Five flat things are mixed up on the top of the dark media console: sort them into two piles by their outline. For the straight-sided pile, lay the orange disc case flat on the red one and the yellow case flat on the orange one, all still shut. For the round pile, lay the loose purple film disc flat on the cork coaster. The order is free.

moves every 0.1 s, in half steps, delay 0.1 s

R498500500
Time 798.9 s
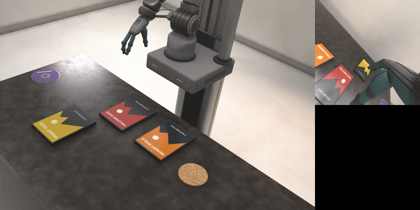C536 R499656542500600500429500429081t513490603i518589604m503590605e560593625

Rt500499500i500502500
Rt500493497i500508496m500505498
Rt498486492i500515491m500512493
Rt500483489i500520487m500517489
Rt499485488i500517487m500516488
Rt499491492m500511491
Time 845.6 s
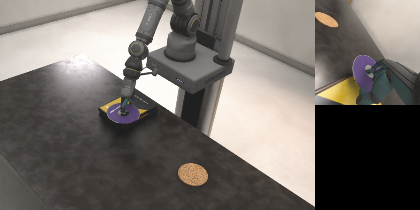C536 R497704511500600500466500406028t513512591i513570591m505537556e529600585

R607496404500478500500
R607496404500478500500
R609498404500476500500
R609498404500476500500
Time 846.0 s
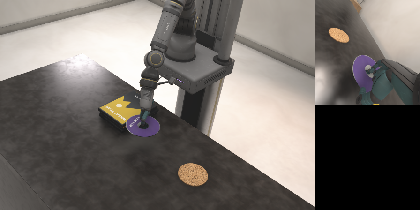C536 R515704495500600500478500402028t513512591i513570591m505537556e539603576

R609498404498476500500e563540450
R609498404498478500500e561546452
R607498406498478500500e557550453
R603502408500480500500e553556453
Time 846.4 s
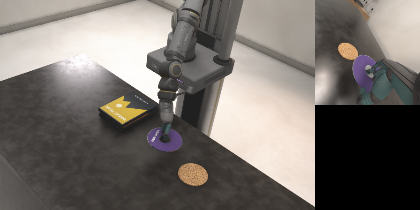C536 R532704479500600500491500400028t513512591i513570591m505537556e550609567

R595512416500482500500
R582526427500484500500
R567538442
R548546457498494498500
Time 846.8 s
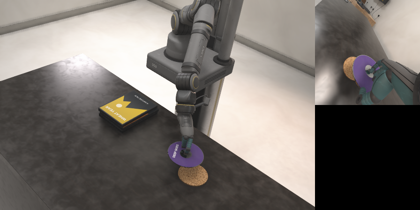C536 R547706466500600500501500400028t513512591i513570591m505537556e558619559

R532546470
R519538481
R511526489
hold
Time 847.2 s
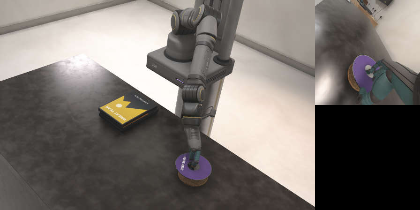C536 R553713461500600500503500400028t513512591i513570591m505537556e561627555

hold
hold
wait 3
R496498502
hold
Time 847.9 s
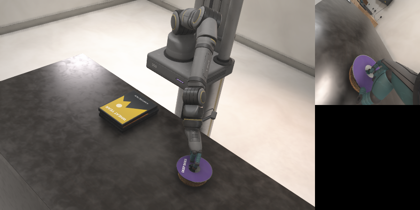C536 R554714460501600500503500400028t513512591i513570591m505537556e561629554

hold
hold
R498504500
R498512500
R498524502
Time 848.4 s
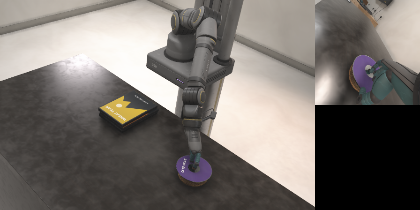C536 R553715461501600500503500400028t513512591i513570591m505537556e561629554

R498532502
R498530502
R500524502
R500518502
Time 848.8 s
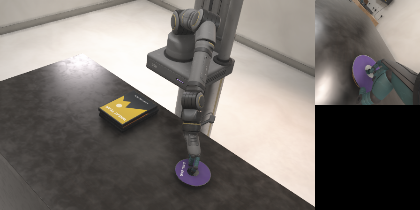C536 R553719461501600500503500400028t513512591i513570591m505537556e560631553

hold
R498506500
hold
hold
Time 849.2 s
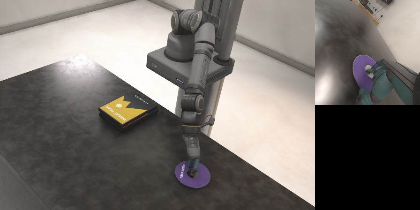C536 R553722461501600500503500400028t513512591i513570591m505537556e560632552

hold
Rt499502500i501496500
R500496502t499501500i500499500
R500494502t500499500i500501501
R500490500t500499500i500502502
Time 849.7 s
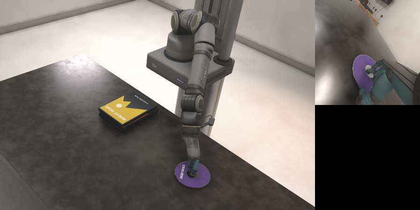C536 R553722461501600500503500400029t512512591i513570591m505537556e560632552

R498482500t500498500i500503503
R498472502t501496502i500501502m500500503
R497454510t501496502m500500504
R497436522m500500505
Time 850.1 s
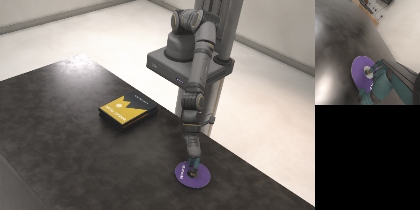C536 R553719461501600500503500400032t513510591i513573594m505537556e560631553

R499418544m500500504
R498408562t499499500i500499499e503410558
R498416564e499416560
R497434556
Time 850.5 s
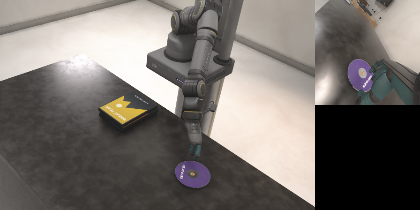C536 R553708466501600499503499400034t513507593i513572594m505536562e562621559

R498458536
hold
hold
hold
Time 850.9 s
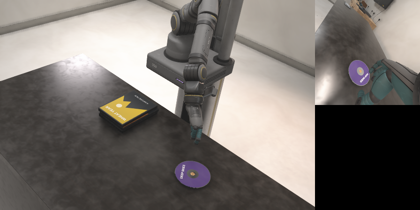C536 R553699473501600499503499400034t513507593i513571593m505536562e561612566

hold
hold
R498500502
hold
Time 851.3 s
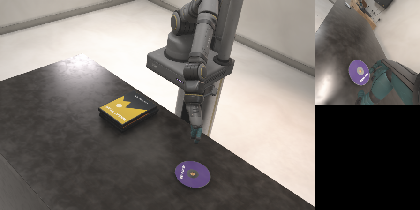C536 R553699473501600500503500400034t513507593i513571593m505536562e561612566

hold
hold
hold
R498498500
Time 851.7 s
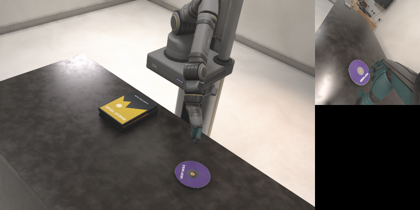C536 R553699473501600500503500400034t513507593i513571593m505536562e561612566

done
